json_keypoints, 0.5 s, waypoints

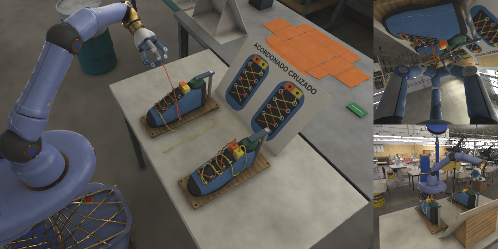R 594 117 227, 16 -86 -49, 71 -24 66, 1, tips 0 -8 132, 8 6 132, -6 4 132. Base. Camera 282 -611 856, 31 53 -79, 86 -51 0
{"arm": {"points": [574.4, 219.7, 285.6, 586.6, 119.3, 220.2, 601.3, 114.3, 233.9], "thumb": [0.0, -8.5, 132.4], "index": [8.0, 5.6, 132.5], "middle": [-5.8, 3.6, 131.8]}, "base": [0.0, 0.0, 0.000]}

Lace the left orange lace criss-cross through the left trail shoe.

{"arm": {"points": [547.5, 191.1, 409.0, 569.4, 120.8, 313.8, 588.6, 123.0, 318.6], "thumb": [0.0, -4.5, 130.2], "index": [1.0, -0.5, 127.5], "middle": [0.2, 0.6, 126.8]}, "base": [0.3, 0.1, 0.000]}
